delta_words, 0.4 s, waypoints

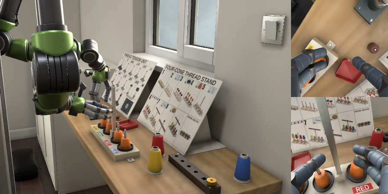R -145 374 1148, 91 31 27, 27 4 -96, 45, tips 0 -32 145, 12 30 147, -12 31 147. L -190 392 1352, 0 100 0, 50 0 86, 42, tips 0 30 145, 12 -29 146, -12 -29 146. Base. Camera 513, 0 27 96, 100 -1 0

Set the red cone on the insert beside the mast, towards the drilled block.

R right 20 near 50 tipaway 8 cw 19 tipleft 18 open 6t500497500i500503500m500503500 L right 0 close 1t500499500i500500500m500500500 B500500500
